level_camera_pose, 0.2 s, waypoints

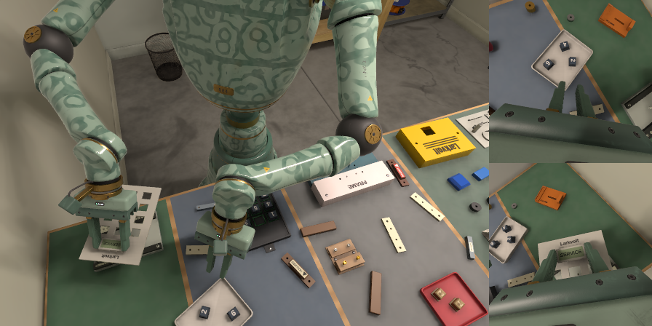R -290 619 213, -6 80 -59, -100 0 10, 52. L -60 653 168, -20 85 -49, -92 0 39, 21. Base. Camera 738, 0 83 56, 100 0 0
R427655303494580441400500510052 L485663292480585451408500539021 B500500500

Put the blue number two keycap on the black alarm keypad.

R427655303494580441400500510042 L480667283486582445403500526021
